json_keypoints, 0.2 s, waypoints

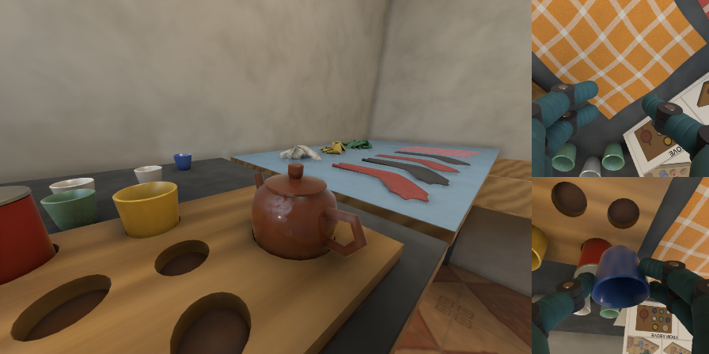R 324 74 948, 36 12 -93, -33 94 -1, 40, tips 0 -29 145, 12 24 147, -12 30 146. L 424 282 975, 1 0 -100, 69 72 1, 38, tips 0 28 146, 12 -27 147, -12 -27 147. Base. Head -35 17. Camera 170 -54 943, 78 -55 -29, -58 -81 0
{"right": {"points": [281.4, 60.2, 1059.5, 334.0, 46.1, 948.6, 314.4, 102.3, 948.1], "thumb": [0.0, -29.5, 145.4], "index": [11.5, 24.0, 146.8], "middle": [-11.5, 30.2, 146.3]}, "left": {"points": [422.6, 281.8, 1094.7, 444.1, 302.9, 975.0, 404.1, 261.3, 974.4], "thumb": [0.0, 27.8, 145.8], "index": [11.5, -27.0, 146.6], "middle": [-11.5, -27.0, 147.0]}, "base": [0.0, 0.0, 0.000], "head": [-0.618, 0.299]}

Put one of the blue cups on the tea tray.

{"right": {"points": [277.9, 59.7, 1034.3, 328.0, 54.2, 923.2, 312.6, 96.3, 923.2], "thumb": [0.0, -21.2, 144.0], "index": [11.5, 17.9, 145.4], "middle": [-11.5, 24.0, 145.5]}, "left": {"points": [422.8, 281.5, 1094.7, 444.5, 302.8, 975.1, 404.2, 260.9, 974.4], "thumb": [0.0, 27.6, 145.7], "index": [11.5, -27.5, 147.3], "middle": [-11.5, -27.1, 146.9]}, "base": [0.1, 0.3, 0.000], "head": [-0.616, 0.299]}
